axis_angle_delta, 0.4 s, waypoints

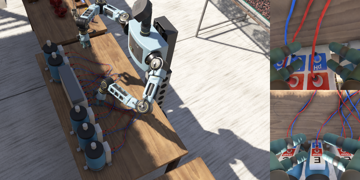R 383 -288 242, 0 0 -100, 0 100 0, 25, tips 19 -21 109, 19 21 109, -19 21 109, -19 -21 109. L 467 98 66, 40 -9 -91, 23 97 0, 44, tips 19 30 114, 19 -30 114, -19 -30 114, -19 30 114. Base. Camera 755 1123 1626, -30 -52 -80, -89 45 5

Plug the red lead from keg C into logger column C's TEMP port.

right position: 0.0 0.0 0.0; rotation: 0.32 -0.60 0.74 0.4; gripper: 2.6; thumb: 0.0 0.0 0.1; index: 0.0 0.0 0.0; middle: 0.0 0.0 0.0; ring: 0.0 0.0 0.0
left position: -3.9 2.6 7.3; rotation: 0.14 0.87 0.47 10.7; gripper: 4.4; thumb: 0.0 0.0 0.0; index: 0.0 0.0 0.0; middle: 0.0 -0.1 0.0; ring: 0.0 0.0 0.0
base: 0.0 0.0 0.0
